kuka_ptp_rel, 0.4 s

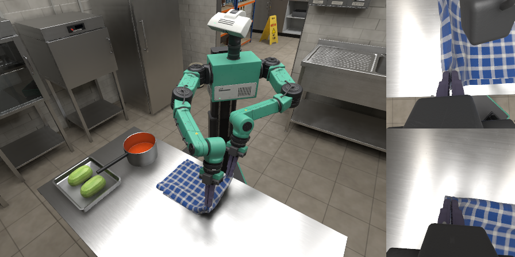R joints 91 29 -103 42 -95 65 -122, 655 -245 97, 35 -16 -92, -63 -77 -11, 2. L joints 84 5 -95 83 72 -66 40, 526 -129 98, 27 -26 -93, -67 -75 2, 4. Torso joints 836. Camera 1131 -335 831, -79 8 -61, 13 99 -4

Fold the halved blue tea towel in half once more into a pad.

R: PTP_REL {A1 -7.31, A2 -7.44, A3 0.31, A4 -8.44, A5 -2.02, A6 -13.40, A7 1.33}
R: GRIP(0.0)
L: PTP_REL {A1 -3.60, A2 1.51, A3 -3.43, A4 -7.55, A5 0.66, A6 6.29, A7 -7.82}
L: GRIP(0.0)
